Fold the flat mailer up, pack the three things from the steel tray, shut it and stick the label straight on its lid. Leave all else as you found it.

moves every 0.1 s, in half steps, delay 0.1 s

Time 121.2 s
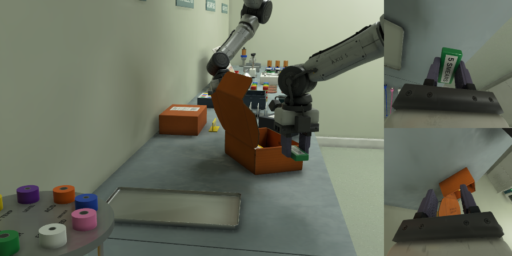C513 R537578660523581446597474502050e569489733 L573577521502600501598498521033e622486477

L597462541500490500500
L590466545499490497500e536458507
L563476554499490497500
L533488564500492500500
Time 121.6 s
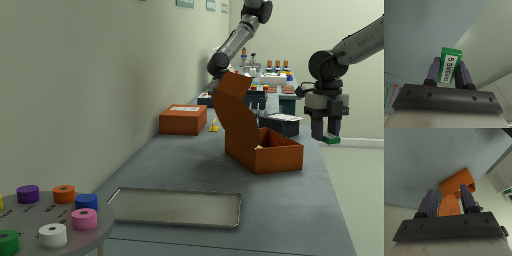C513 R537578660523581446597474502050e569489732 L588571529502600500596498527033e630477479

L500504578
L472516589
L451522595e514600597
L443526597e499602602
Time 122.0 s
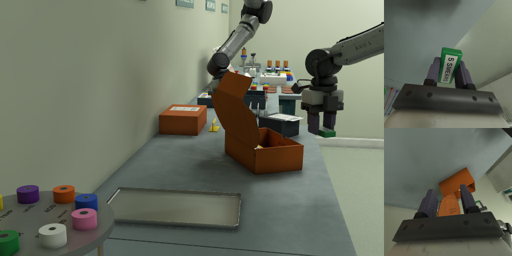C513 R537578660523581446597475502050e569489732 L584573547502600501596498529033e637492496

L442526598499498502500e488598604
L444526599
L442526598
L443526597502500501500e464570601
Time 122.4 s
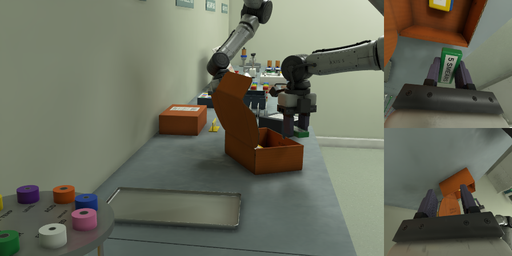C513 R537578660523581446597475502050e569489732 L572579567501600500596499529033e633511518

L443526597501500503500e457562596
L443526597e453556596
L445526598e451550595
L446524591e449540586
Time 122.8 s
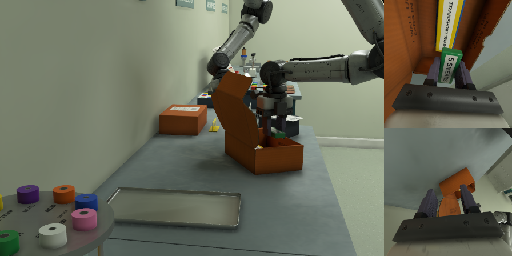C513 R537578660523581446597475502050e569489732 L560584588500600500596500529033e623523538

L465514558e466522554
hold
hold
L504500498500498500500
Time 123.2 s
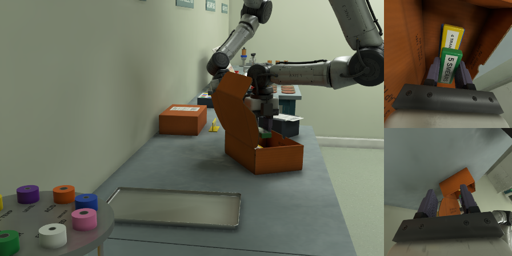C513 R537578660523581446597475502050e569489732 L556586595500600500596500529033e619526545

hold
hold
L502538497
L502572497500502500500
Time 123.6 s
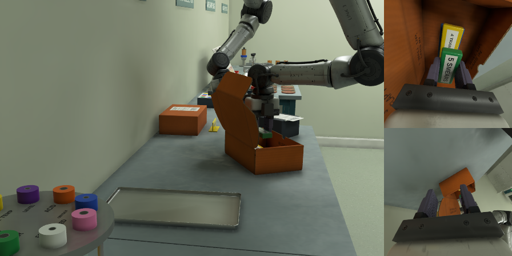C513 R537578660523581446597475502050e569489732 L556589595500600500595500530033e619526546

L501562498e484510495
L500528500
L500512500
L502510501
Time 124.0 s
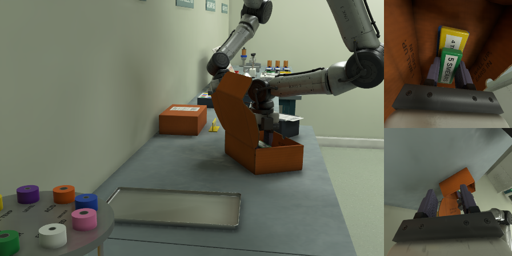C513 R537578660523581446597475502050e569489733 L556598595500600500596500529033e616527545

hold
hold
L500500500500500500518
hold
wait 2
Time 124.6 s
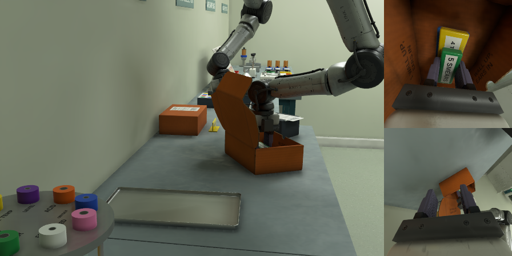C513 R537578660523581446597475502050e569489733 L556598595500600500596500529035e616527545

hold
hold
R495500497497500501500 L501496498
R470500481485502505500 L500468496
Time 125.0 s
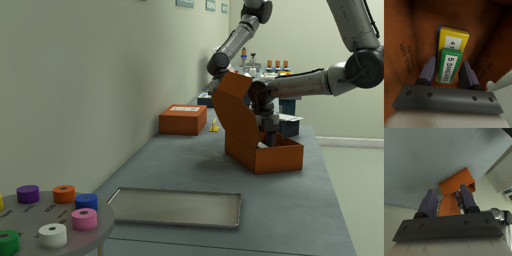C513 R537578660522581445597475502050e569489733 L556598595500600500596500529051e616527545

R443500463472506511500 L501438491501502503500
R428498454465508513500e475538484 L501432479501510506500e519488470
R429496452465506513500e481542478 L504444467500518507500e513488449
R437488450471502512500 L507462452501528510500e510488428
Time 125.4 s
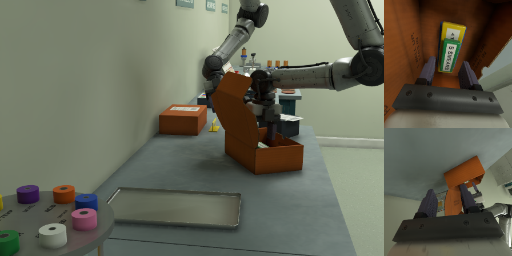C513 R526577653515570430598482503050e564496730 L557587593498600501597502525051e620525540

R449478450481498507500 L506474442501534513500e507484414
R467466455498488499500 L509482437501536513500e505478406
R480456457514478493500 L509484434500536514500e503472402
R488446459524472489500 L506484435502536515500e500466400
